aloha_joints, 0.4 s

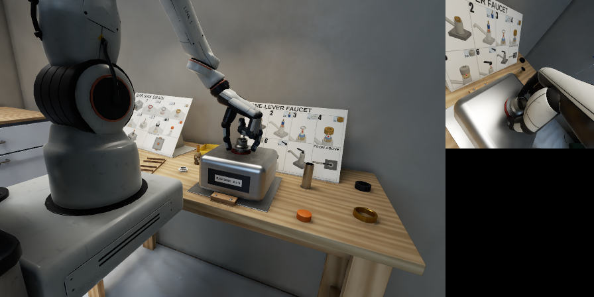R joints 4 3 133 -68 48 96, 513 -117 967, 0 -2 -100, 35 -94 2, 42, tips 22 21 177, 21 105 178, 9 64 92, -14 59 81, -31 59 74. Torso joints 553. Base. Camera -200 -336 1181, 88 36 -29, 39 -92 5
[0.065, 0.057, 2.314, -1.189, 0.841, 1.675, 0.31, 0.022, 0.021, 0.177, 0.021, 0.105, 0.178, 0.009, 0.064, 0.092, -0.014, 0.059, 0.081, -0.031, 0.059, 0.074, 0.553, 0.000, 0.000, 0.000]

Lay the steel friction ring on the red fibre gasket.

[0.066, 0.053, 2.316, -1.190, 0.842, 1.674, 0.28, 0.022, 0.022, 0.177, 0.021, 0.104, 0.178, 0.009, 0.063, 0.092, -0.014, 0.060, 0.081, -0.031, 0.059, 0.074, 0.553, 0.000, 0.000, 0.000]
